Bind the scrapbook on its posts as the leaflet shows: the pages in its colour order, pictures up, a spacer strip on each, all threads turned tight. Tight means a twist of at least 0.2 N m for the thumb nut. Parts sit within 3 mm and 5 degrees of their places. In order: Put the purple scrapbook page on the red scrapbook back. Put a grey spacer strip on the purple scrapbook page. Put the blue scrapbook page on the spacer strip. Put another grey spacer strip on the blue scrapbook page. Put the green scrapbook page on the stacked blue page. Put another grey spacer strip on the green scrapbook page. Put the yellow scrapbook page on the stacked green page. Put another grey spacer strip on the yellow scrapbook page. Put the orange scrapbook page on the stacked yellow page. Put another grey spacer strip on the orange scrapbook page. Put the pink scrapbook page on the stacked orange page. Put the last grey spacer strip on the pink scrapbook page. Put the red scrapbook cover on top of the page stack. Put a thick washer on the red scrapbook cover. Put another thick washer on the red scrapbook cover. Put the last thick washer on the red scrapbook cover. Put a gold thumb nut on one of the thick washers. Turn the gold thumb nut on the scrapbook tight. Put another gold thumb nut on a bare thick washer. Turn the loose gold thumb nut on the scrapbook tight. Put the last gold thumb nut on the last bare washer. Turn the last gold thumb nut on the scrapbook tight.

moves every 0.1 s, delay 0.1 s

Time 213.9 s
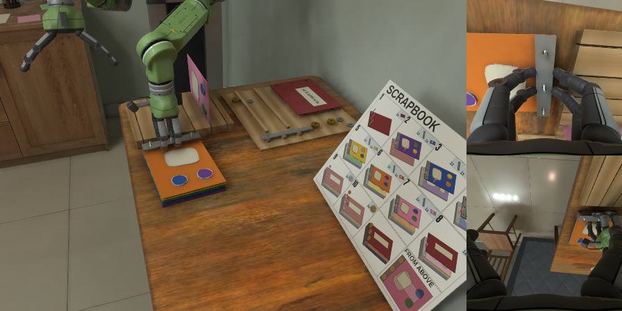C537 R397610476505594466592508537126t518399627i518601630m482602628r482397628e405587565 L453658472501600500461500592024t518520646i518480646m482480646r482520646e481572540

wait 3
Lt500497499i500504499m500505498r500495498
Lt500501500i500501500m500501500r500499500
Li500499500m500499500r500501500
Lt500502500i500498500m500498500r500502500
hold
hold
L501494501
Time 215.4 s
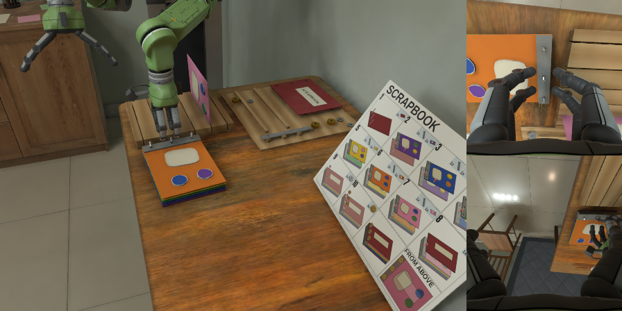C537 R397610476505594466592508537126t518399627i518601630m482602628r482397628e405587565 L453649472500600499465500594024t518520647i518480647m482479647r482521647e482570543

L498481512501518500500t500494498i500509497m500509497r500491497
L498483512501519500500t500498499i500502499m500502499r500498499
L498482512500518500500t500495499i500507498m500507498r500494498
L499482513500518500500t500502502i500497502m500497502r500503502
L499482513501518500500t500502502
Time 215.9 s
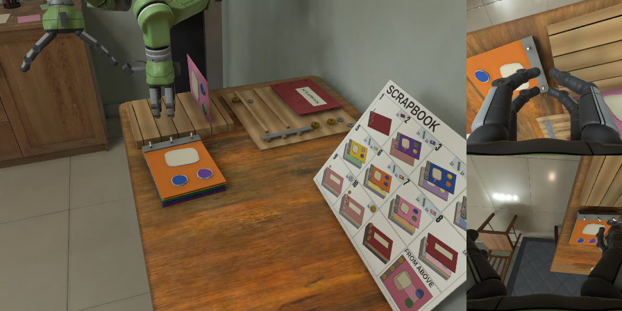C537 R397610476505594467592508537126t518399627i518601630m482602628r482397628e405587565 L452637478500600499498501600012t518514645i518487645m482486645r482514645e484569550

L499483513501518499500t500503501
L498482512501518500500
L498482512500519500500i500499500
L498483512500518500500
L499483513501518500500
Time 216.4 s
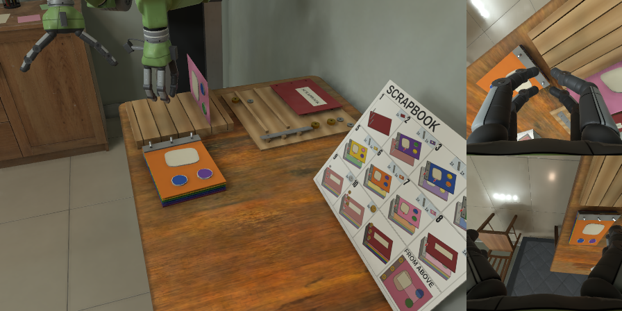C537 R397610476505594466592508537126t518399627i518601630m482602628r482397628e405587565 L451629484500600499528501596018t518517647i518484647m482483647r482517647e484568554

L499482513501518500500
L499482512501518500500
L499483511500517500500
L498485510500515500500
L499488509501512499500
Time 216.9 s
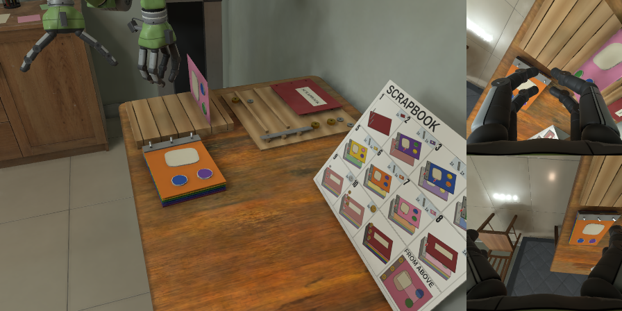C537 R397610476505594466592508537126t518399627i518601630m482602628r482397628e405587565 L449620490499600499558501582018t518517647i518483647m482483647r482517647e485566559

L500491507501509499500
L500494505500506500500
hold
hold
hold
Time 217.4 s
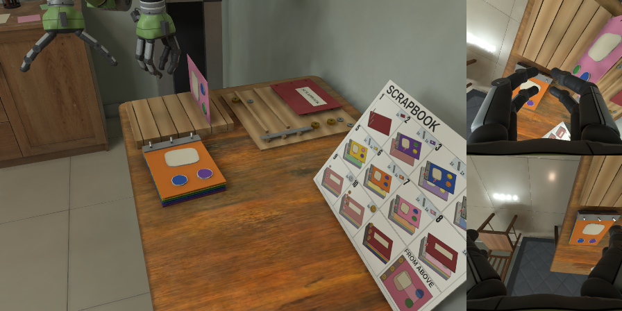C537 R397610476505594466592508537126t518399627i518601630m482602628r482397628e405587565 L449616493500600499569501572018t518517647i518483647m482483647r482517647e485565560

B499501505
B494505519
B487510537
B483514549
B483514552
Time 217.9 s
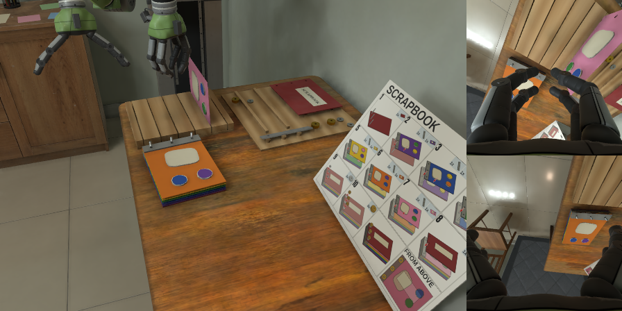C537 R412610476508594467589508546126t518399627i518601630m482602628r482397628e412587566 L462616497500600500562500578018t518517647i518483647m482483647r482517647e492565569

B486512542
B491507525
hold
L496501496
hold
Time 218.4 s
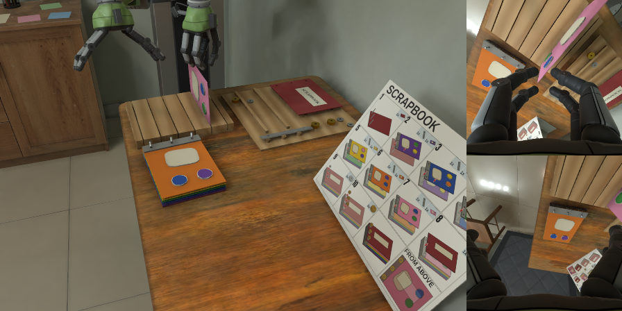C537 R427609479510594468585509553126t518399627i518601630m482602628r482397628e418587567 L475615504500600499556501583018t518517647i518483647m482483647r482517647e498565576

hold
R502497504
hold
hold
hold
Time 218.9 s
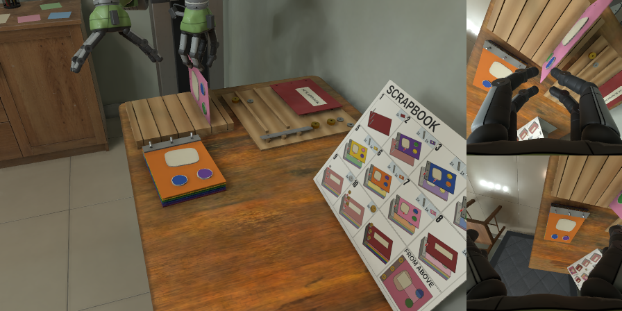C537 R426609478510594468585509553126t518399627i518601630m482602628r482397628e418587567 L474616503500600499556501583018t518517647i518483647m482483647r482517647e498565576

hold
hold
L500500503500504500500
L499500507500508500500
L498501510500512500500
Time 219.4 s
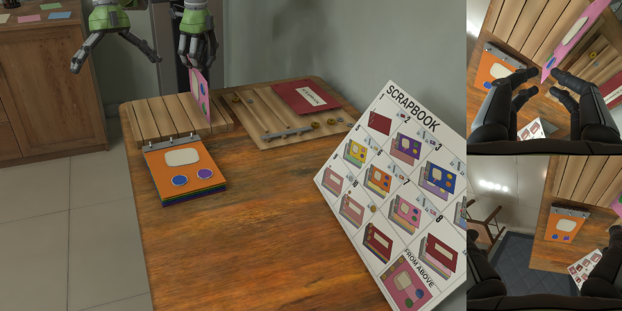C537 R426610478511594468585508553126t518399627i518601630m482602628r482397628e418587567 L474616503500600500559500581018t518517647i518483647m482483647r482517647e498565576

L497502511500515500500
L496503511500518500500
L496503511500519500500
L496502511500519500500
L496502511500518500500
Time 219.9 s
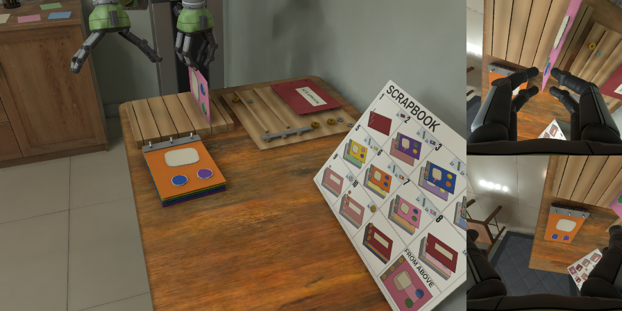C537 R426610478511594468585508553126t518399627i518601630m482602628r482397628e418587567 L472617508500600499580500560018t518517647i518483647m482483647r482517647e498568580

L496502511501517500500
L497502510501515500500
L498502508500511500500
L498501506500508500500
hold
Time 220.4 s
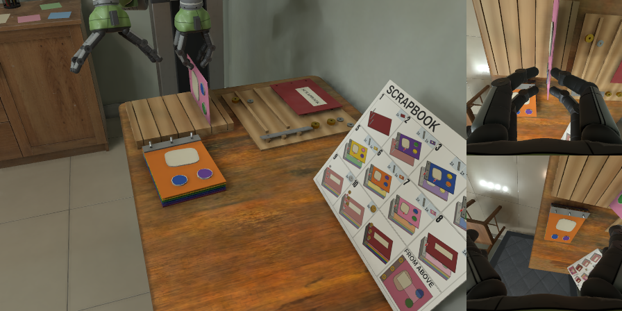C537 R426610478511594468585508553126t518399627i518601630m482602628r482397628e418587567 L470619513500600500593500536018t518517647i518483647m482483647r482517647e498570584

hold
hold
Re500495503 L505505503
L509511504
L510517505
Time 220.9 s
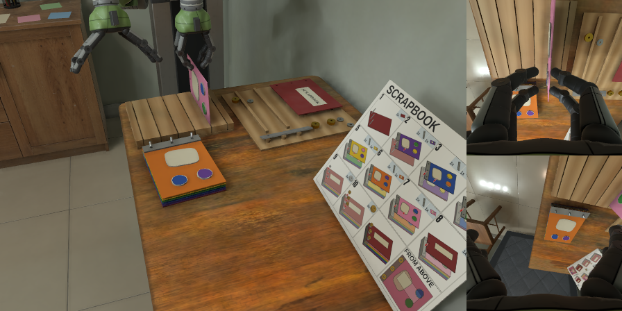C537 R426609478511594468585508553126t518399627i518601630m482602628r482397628e418585567 L471621514500600500594500535018t518517647i518483647m482483647r482517647e499571585

L507519504
L504517502
L502513501
L501507501
hold
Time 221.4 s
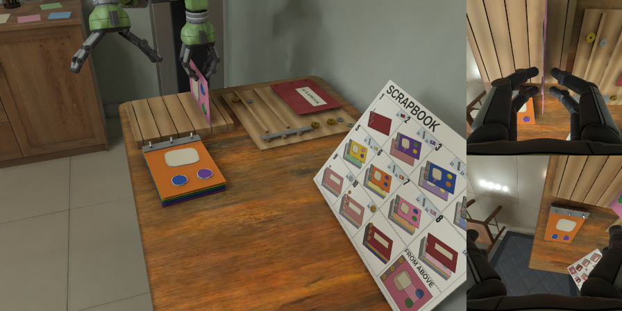C537 R426610478511594468585508553126t518399627i518601630m482602628r482397628e418585567 L473629514500600500594500535018t518517647i518483647m482483647r482517647e500575586

hold
Lt500497500i500503500m500503500r500497500
Lt500495500i500506500m500506500r500495500
L500499501r500495500
Lt500495500i500506500m500506500r500494500
Lt500495500i500506500m500506500r500494500
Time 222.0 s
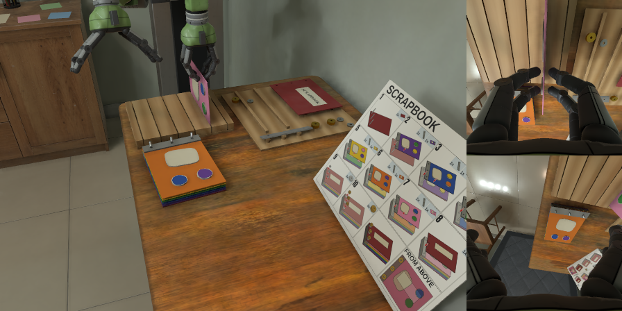C537 R426610478511594468585508553126t518399627i518601630m482602628r482397628e418585567 L473629514500600500594500535009t518513647i518488647m482488647r482513647e500575586

Lt500495500i500506500m500506500r500494500
Lt500495500i500506500m500506500r500494500
Lt500499500i500502499m500502499r500498499
Lt500490494i500516491m500516491r500484491
Lt500480487i500530480m500530480r500470480
Lt500473482i500538472m500538472r500462472
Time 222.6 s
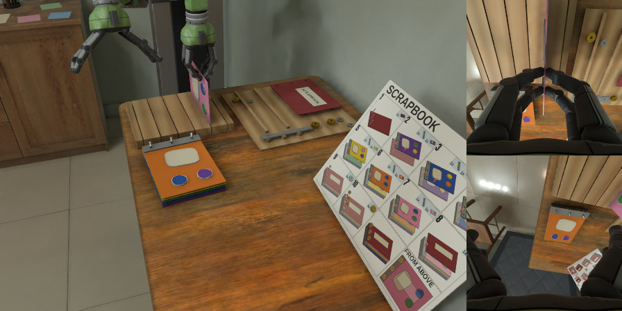C537 R426610478511594468585508553126t518399627i518601630m482602628r482397628e418585567 L473629514500600500594500535000t518507646i518494646m482494646r482506646e500575586

Lt500474484r500463474
Lm500536474
hold
Lr500464475
L501498501
R503497501501500499500 L501489501
R507496501502500498500 L501479501
R510494502503501497500 L502469496
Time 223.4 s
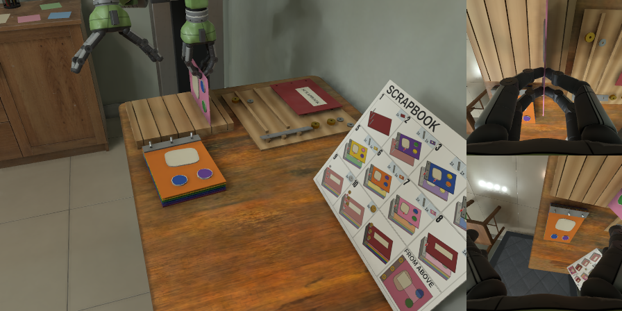C537 R427609478512594469585506553126t518399627i518601630m482602628r482397628e418584566 L473625514500600500594500535000t518506645i518495646m482495646r482506645e500573586

R512492502504501496500 L504463490
R513491501505501495500 L507458482
R515491501506501494500 L509457476
R518490501507501493500 L510455474
R519489501507501493500 L510454474
